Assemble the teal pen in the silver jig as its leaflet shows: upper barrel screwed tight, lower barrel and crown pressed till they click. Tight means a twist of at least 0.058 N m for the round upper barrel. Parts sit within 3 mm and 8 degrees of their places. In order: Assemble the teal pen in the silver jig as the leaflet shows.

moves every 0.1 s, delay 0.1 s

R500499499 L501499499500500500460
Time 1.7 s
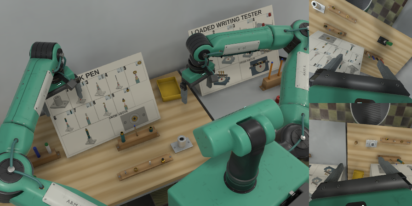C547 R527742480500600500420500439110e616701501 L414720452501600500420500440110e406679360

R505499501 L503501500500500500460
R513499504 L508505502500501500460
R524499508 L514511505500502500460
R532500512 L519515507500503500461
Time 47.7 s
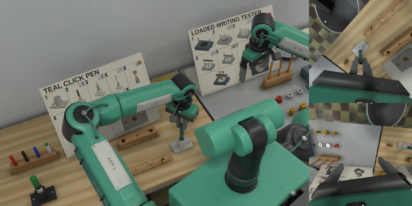C547 R582742502500600500420500440110e663722475 L512772465500600500418500557014e438696412

hold
hold
L499502498500500500510
L499502498500500500506
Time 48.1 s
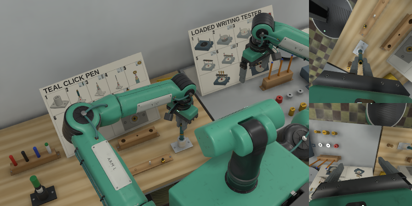C547 R582742502500600500420500440110e663722475 L512772465500600500429500570014e437697412

L499501499
hold
L500498499500498500500
L500499498500487500500
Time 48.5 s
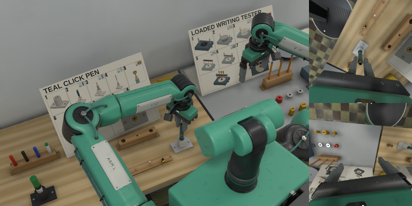C547 R582742502500600500420500440110e663722475 L512772465500600500429500570020e437698412

L500499498500473500500
L500499499501459500500e506489500
L500499499501450500500
L500499498500447500500e508486499
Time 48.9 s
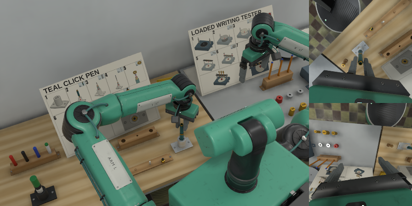C547 R582742502500600500420500440110e663722475 L512772465500600500408500540020e438695412

L499500499500446500500
L500499499501445500500
L500499498501446500500e509484498
L500499498501447500500
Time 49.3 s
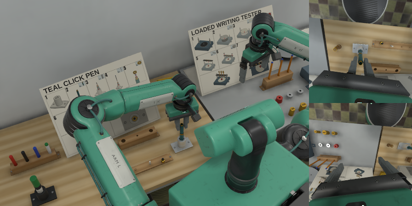C547 R582742502500600500420500440110e663722475 L512773465500600500408500461020e441689411

L500499499501446499500e511483498
L500499499501446499500
L500499499500446500500
L500499498500445500500e516482497
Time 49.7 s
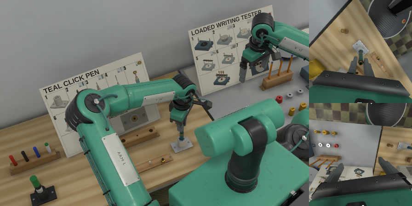C547 R582742502500600500420500440110e663722475 L512773464500600500473500404020e447679410

L499499498501445500500
L500499498501445500500
L500499499501446500500e519482497
L500498499501447500500
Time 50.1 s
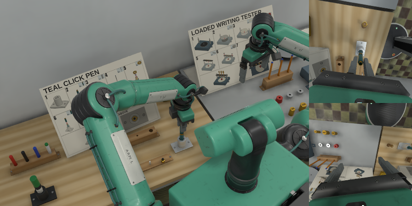C547 R582742502500600500420500440110e663722475 L512773464500600500552500414020e455671408

L500499499501445500500e524481496
L500499498501446500500
L499499499501446500500e516490498
L499499499500446499500e504499500
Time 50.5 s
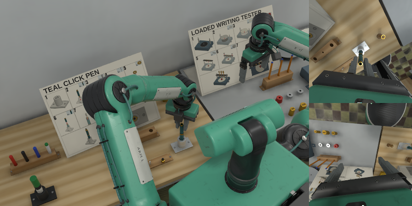C547 R582742502500600500420500440110e663722475 L512772464499600500598501478020e464663405

L500499499500445499500e500502502
L500499498501445500500e498503502
L500499498501448501500e501501502
L500500498500455500500e500503502
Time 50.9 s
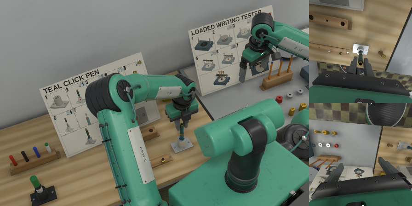C547 R582742502500600500420500440110e663722475 L512772464500600500583500555020e463663405

L500499499500464500500
L500499499500480500500
hold
hold
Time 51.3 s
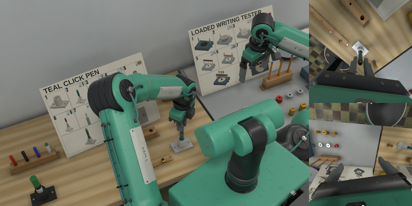C547 R582742502500600500420500440110e663722476 L512772465500600500552500585020e465662405

L499499498500500500494
hold
L500499499501500500495
hold
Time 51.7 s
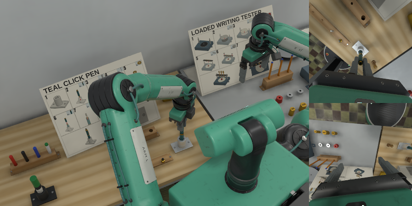C547 R582742502500600500420500440110e663722476 L512772464500600500552500585014e465662405

L500499499500500500495
hold
hold
L500500499
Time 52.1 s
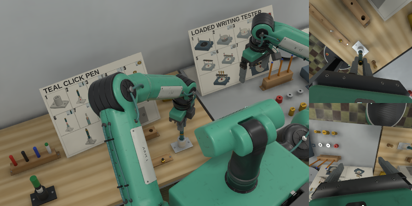C547 R582742502500600500420500440110e663722476 L512772465500600500552501585014e465662405

L500501499500502500500
L499501498500513500500
L499501498500526500500
L499501498500539500500
L500501499500548500500
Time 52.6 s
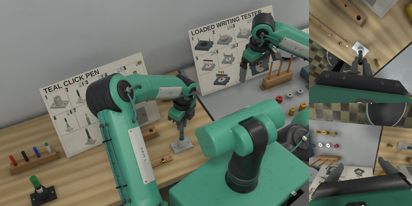C547 R582742502500600500420500440110e663722476 L512772465500600500572500569014e460666406

L500501499500551500500
L500501499499552500500
L500501498499552500500
L499501498500552500500
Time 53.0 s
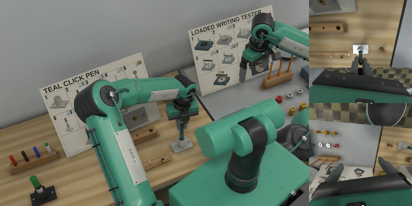C547 R582742502500600500420500440110e663722475 L512772465500600500600500501014e451674409

L499501498500552500500
L499501498499553500500
L499501499499552500500e490519506
L499501499500552500500
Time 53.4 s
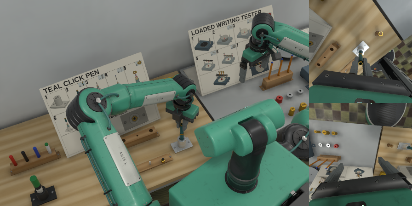C547 R582742502500600500420500440110e663722475 L512772464500600500579500438014e446681410

L500501498500552501500
L500501498500552501500
L499501499500553500500
L499501499499553500500e493517503
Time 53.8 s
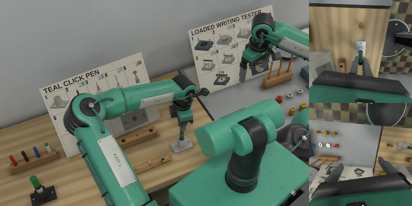C547 R582742502500600500420500440110e663722475 L512772464500600500505500400014e440690411

L499501499500553501500
L500501499500552501500
L500501499500553500500
L500501499499553500500e496514503
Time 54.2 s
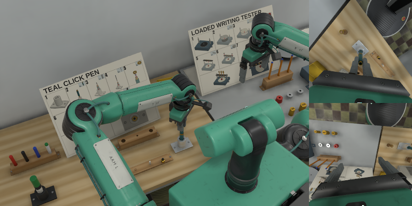C547 R582742502500600500420500440110e663722475 L512772464500600500434500425014e438696412

L499501499500552500500
L500501498500553501500
L500501498500552501500
L499501499499550501500
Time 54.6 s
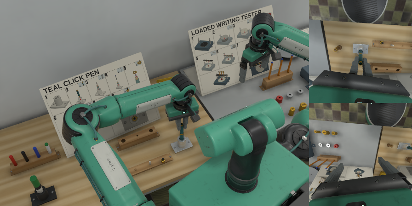C547 R582742502500600500420500440110e663722475 L512773465500600500402500483014e437700413

L499501499499544500500e499509502
L499501498500535500500
L499501498500520501500
hold
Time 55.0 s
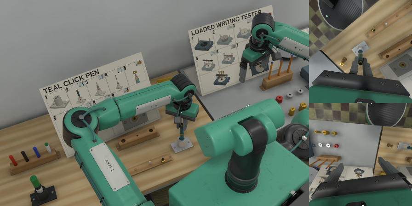C547 R582742502500600500420500440110e663722475 L512773464500600500412500548014e435704413

hold
L499501499500500500500
L499501499500500500510
L499501499500500500506
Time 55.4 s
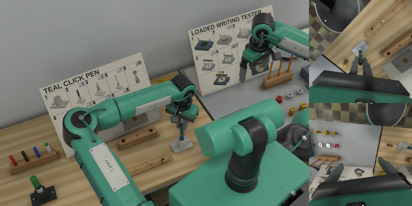C547 R582742502500600500420500440110e663722475 L512773465500600500413500550014e435704413

hold
hold
L500499498500498501500
L500499498500486501500
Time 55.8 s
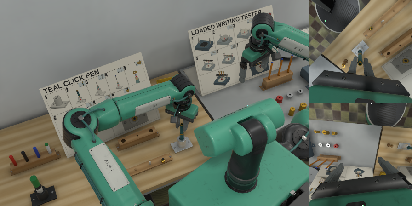C547 R582742502500600500420500440110e663722475 L512773465500600500413500550020e435704413

L500499498501472500500
L500499499501459499500
L500499499501450500500e505490500
L500499499500446500500
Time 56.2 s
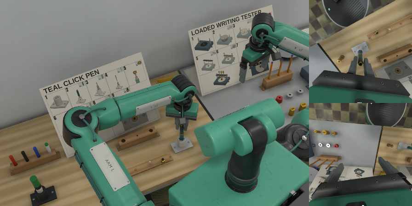C547 R582742502500600500420500440110e663722475 L512773464500600500401500514020e436702413

L500499498500445499500
L500499499501444499500e505485498
L500499498501445500500
L500498498501444500500
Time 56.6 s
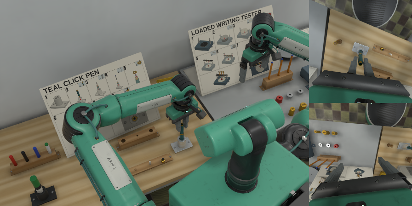C547 R582742502500600500420500440110e663722475 L512773465500600500429500430020e439695412

L500499499500445500500
L500499499500445500500
L500499499501445500500e509484498
L499499498501445500500
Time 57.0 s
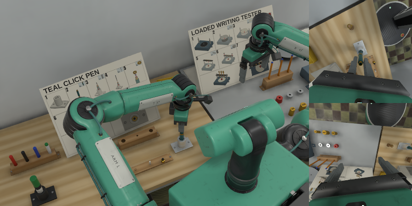C547 R582742502500600500420500440110e663722475 L512773465500600499492499400020e441691412

L499499498501445500500
L500499498501444500500e511483498
L500499499501444500500
L500499499501445500500e515481497
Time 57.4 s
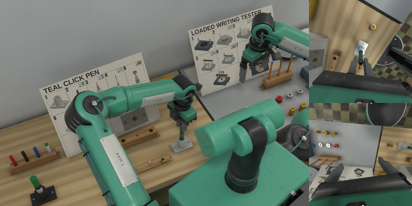C547 R582742502500600500420500440110e663722475 L512773464500600500568500427020e445683410

L500499499501445499500
L500499499501445499500
L500499498500445500500e520481497
L500499498500445500500
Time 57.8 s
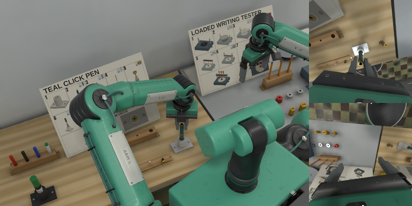C547 R582742502500600500420500440110e663722476 L512773465500600500599500511020e453672408

L500498499501445500500
L500499499501444500500
L499499499500446500500
L500499499500455500500e512493500
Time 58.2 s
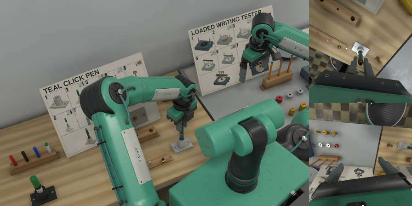C547 R582742502500600500420500440110e663722476 L512773464500600500559500580020e463664406

L500499499501465500500
L499499498500480500500
L499499498500493500500
hold
